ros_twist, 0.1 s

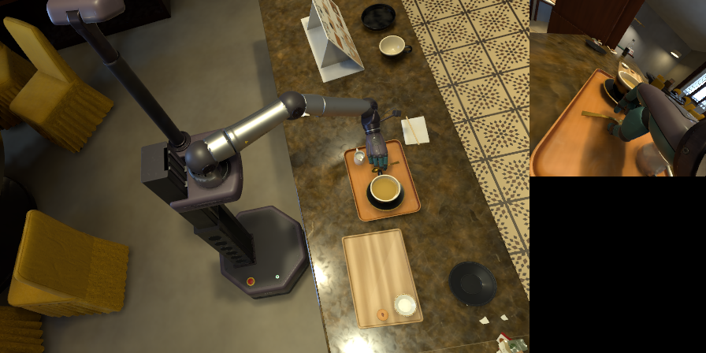R 685 -1 28, 6 -40 -91, -6 -92 40, 14, tips 15 24 125, 15 62 126, 6 44 74, -10 40 66, -21 39 60. Base. Camera 440 -691 1532, -14 44 -89, 97 -13 -21

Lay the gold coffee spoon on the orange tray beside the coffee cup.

twist: {linear: {x: -0.001, y: 0.000, z: 0.128}, angular: {x: 0.00, y: 0.00, z: 0.00}}
gripper: {position: 0.015}
thumb: {thumb_x: 0.000, thumb_y: 0.032, thumb_z: 0.000}
index: {index_x: 0.000, index_y: 0.000, index_z: 0.000}
middle: {middle_x: 0.000, middle_y: 0.000, middle_z: 0.000}
ring: {ring_x: 0.000, ring_y: 0.000, ring_z: 0.000}
little: {little_x: 0.000, little_y: 0.000, little_z: 0.000}
cmd_vel: {linear: {x: 0.000, y: 0.000}, angular: {z: 0.00}}
